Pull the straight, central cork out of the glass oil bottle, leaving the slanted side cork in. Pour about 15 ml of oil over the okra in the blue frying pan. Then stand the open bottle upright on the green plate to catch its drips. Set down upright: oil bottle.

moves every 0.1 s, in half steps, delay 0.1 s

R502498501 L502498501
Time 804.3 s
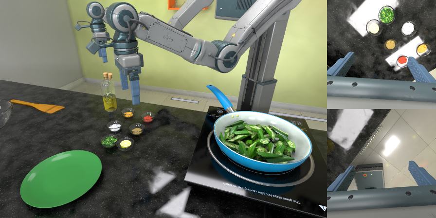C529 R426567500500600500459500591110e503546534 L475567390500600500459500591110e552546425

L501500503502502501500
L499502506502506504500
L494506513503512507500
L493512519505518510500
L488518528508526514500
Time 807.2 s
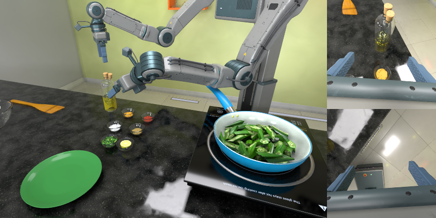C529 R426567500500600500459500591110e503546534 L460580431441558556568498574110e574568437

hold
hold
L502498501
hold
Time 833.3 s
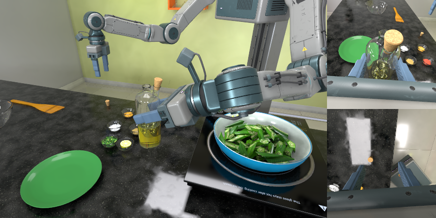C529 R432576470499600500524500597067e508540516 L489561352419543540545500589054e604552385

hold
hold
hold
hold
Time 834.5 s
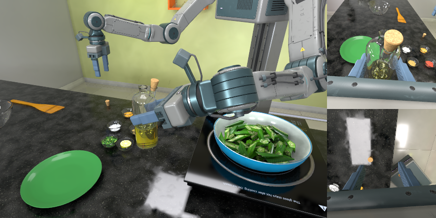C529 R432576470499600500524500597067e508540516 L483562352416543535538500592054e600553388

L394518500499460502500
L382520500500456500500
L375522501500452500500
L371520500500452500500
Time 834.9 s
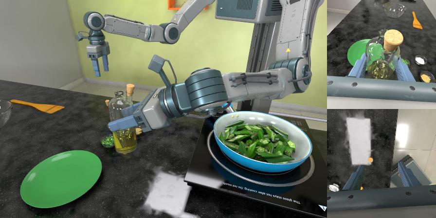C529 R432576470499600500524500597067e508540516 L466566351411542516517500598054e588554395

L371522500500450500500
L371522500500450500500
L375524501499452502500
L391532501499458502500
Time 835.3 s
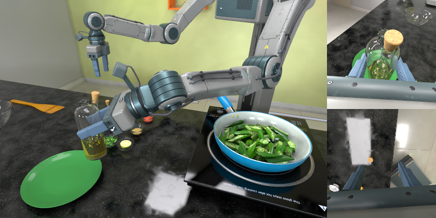C529 R432576470499600500524500597067e509540516 L448570350410543495494500600054e571551405

L412544502499466502500
L444554503500478500500
L472558504500486500500
L492550505
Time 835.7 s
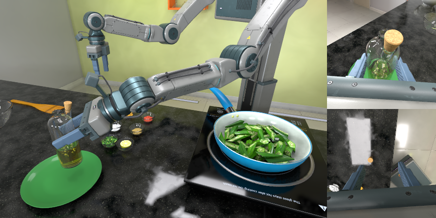C529 R432576470499600500524500597067e509540516 L434578350412542480477500597054e559544409

L502534504
L504518505
hold
hold
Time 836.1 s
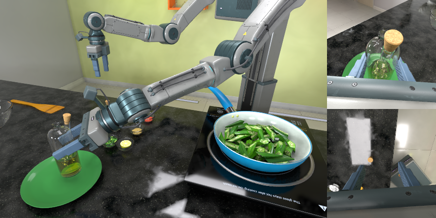C529 R432576470499600500524500597067e509540516 L433585349412542478475500597054e557543410

hold
hold
hold
hold
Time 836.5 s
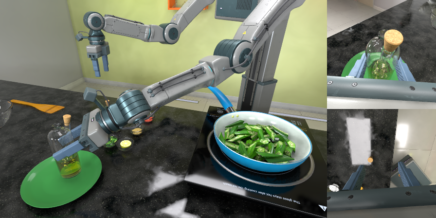C529 R432576470499600500524500597067e509540516 L433585350412542478475500597054e557542410

hold
L507490504
hold
hold
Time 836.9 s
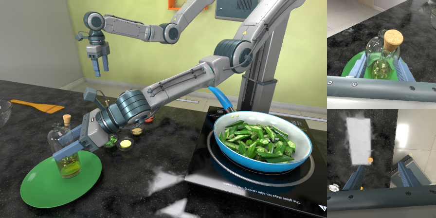C529 R432576470499600500524500597067e509540516 L433585349412542478475500597054e558543410

hold
L504492505
hold
hold
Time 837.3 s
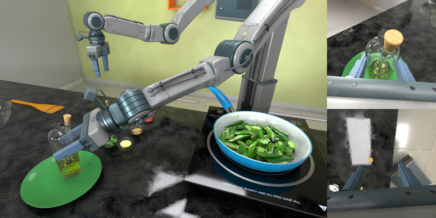C529 R432576470499600500524500597067e509540516 L434585349412542478475500597054e558543410

L504494505
L504500505
L504504505
L504508505
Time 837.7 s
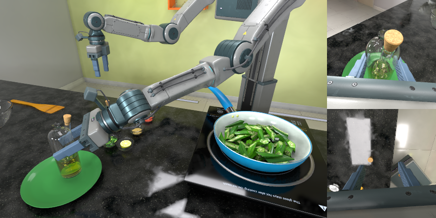C529 R432576470499600500524500597067e509540516 L433585349412542478475500597054e557542409

L504508505
L506510506
L506508506
L506508506
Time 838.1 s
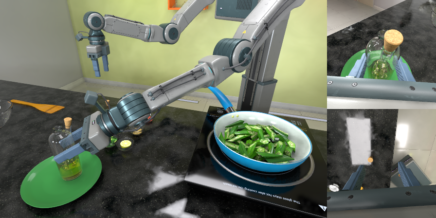C529 R432576470499600500524500597067e509540516 L433587349412542478475500597054e557541409

L504508505
L504508505
L506492506
hold
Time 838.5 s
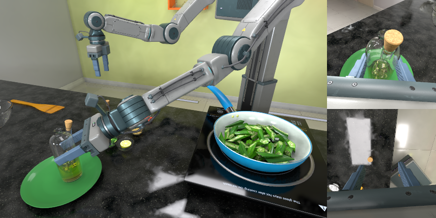C529 R432575470499600500524500597067e509540516 L433588349412541477475500597054e555539409

hold
hold
hold
hold
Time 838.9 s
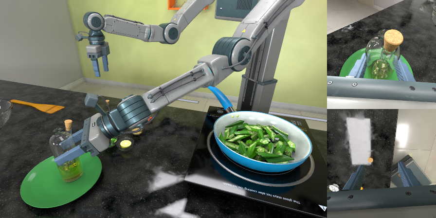C529 R432576470499600500524500597067e508540516 L433588349412542478475500597054e556541409

L504494505500500500529
hold
hold
hold
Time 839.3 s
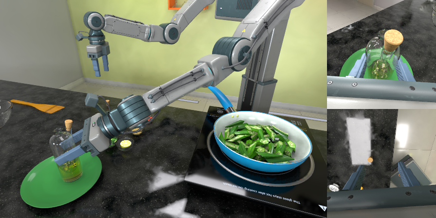C529 R432576470499600500524500597067e509540516 L433588349412542478475500597062e556540409

hold
hold
L506492506500500500503
L514488508
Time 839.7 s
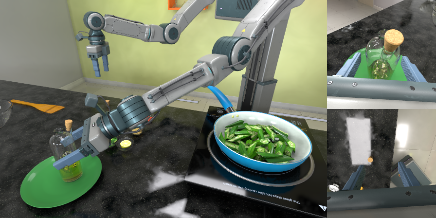C529 R432576470499600500524500597067e509540516 L433589349412542478475500597086e556540409

L526482511498500499508
L544474513
L559466518500500500509
L576456521
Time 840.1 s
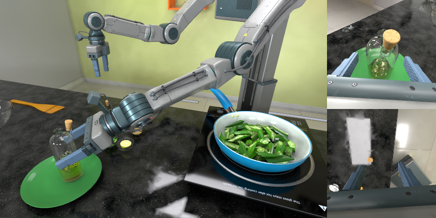C529 R432576470499600500524500597067e509540516 L438586351412543478475500597103e563549411

L584450524500500500506
L581452522
L569458521
L551470517
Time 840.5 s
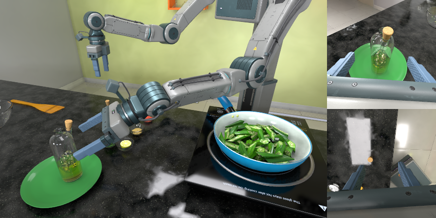C529 R432576470499600500524500597067e508540516 L449580353412543478475500597109e577560412

L535478512
L519486507
hold
hold
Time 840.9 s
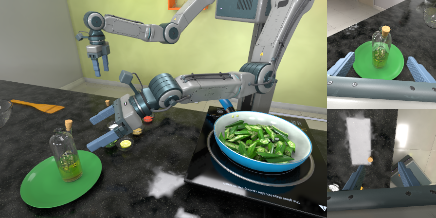C529 R432576470499600500524500597067e508540516 L454577355412543478475500597109e581563412

hold
hold
hold
hold
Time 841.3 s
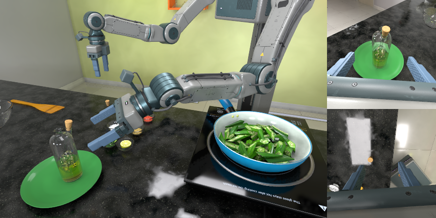C529 R432576470499600500524500597067e508540516 L454577355412543478475500597109e581563412

L499500502
hold
hold
hold
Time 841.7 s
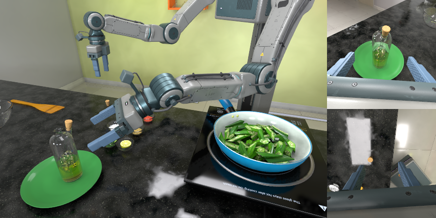C529 R432576470499600500524500597067e508540516 L454577355412543478475500597109e581562412

hold
hold
hold
hold
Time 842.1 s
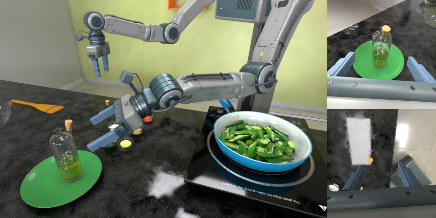C529 R432576470499600500524500597067e508540516 L454577355412543478475500597109e581562412

hold
hold
hold
hold
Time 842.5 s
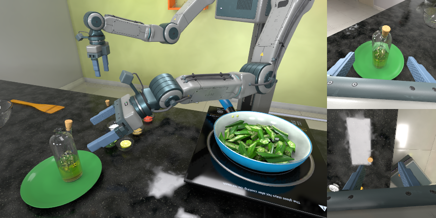C529 R432576470499600500524500597067e508540516 L454577355412543478475500597109e581562412

hold
hold
hold
hold
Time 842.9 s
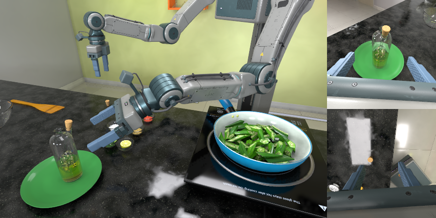C529 R432576470499600500524500597067e508540516 L454577355412543478475500597109e581562412

hold
hold
hold
hold
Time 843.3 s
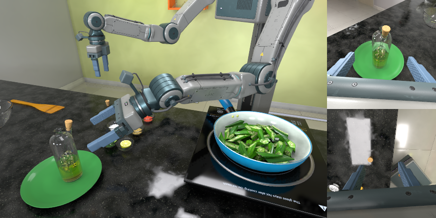C529 R432576470499600500524500597067e508540516 L454577355412543478475500597109e581562412

done
